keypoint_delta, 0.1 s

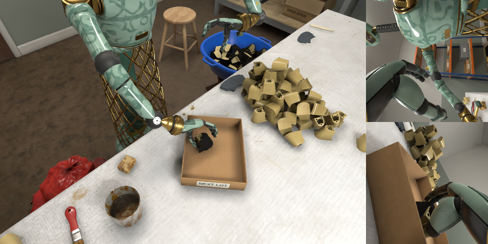R 78 680 500, 49 85 -22, 83 -37 41, 60, tips 13 3 104, 17 75 105, 3 76 105. L 110 467 776, -50 48 -72, 81 57 -18, 69, tips 12 2 104, 18 -80 106, 3 -80 105. Camera 716, 0 76 65, 100 0 0

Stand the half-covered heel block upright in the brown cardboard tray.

R500500500508496503492503495t500505500i500496500m500495500 Lt500500500i500500500m500500500
